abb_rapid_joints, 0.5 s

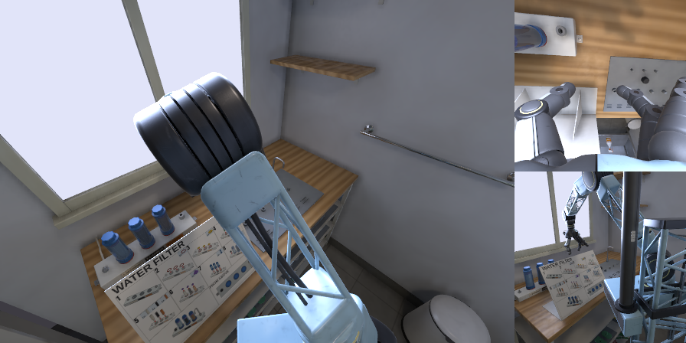R joints -57 33 -33 91 14 64 71, 646 361 1059, 0 -9 -100, 64 -76 7, 74, tips 0 -57 176, 30 125 157, 0 40 178, -30 121 160. Torso joints 475. Base. Camera 24 195 1637, 76 -8 -64, -10 -99 0
MoveAbsJ [-56.6,33.1,-33.3,90.7,14.2,64.2,70.9], vmax, fine, tool0;
g_MoveTo 73.8;
Set_thumb [0.0,-57.0,175.9];
Set_index [30.3,124.9,156.9];
Set_middle [0.0,40.2,178.1];
Set_ring [-30.3,121.1,160.3];
Set_torso [475.4];
Set_base [0.0,0.0,0.0];

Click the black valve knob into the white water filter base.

MoveAbsJ [-49.2,32.8,-32.1,93.5,12.2,61.7,58.0], vmax, fine, tool0;
g_MoveTo 46.5;
Set_thumb [0.0,-37.1,175.9];
Set_index [30.3,124.1,157.0];
Set_middle [0.0,31.3,178.2];
Set_ring [-30.3,124.3,157.3];
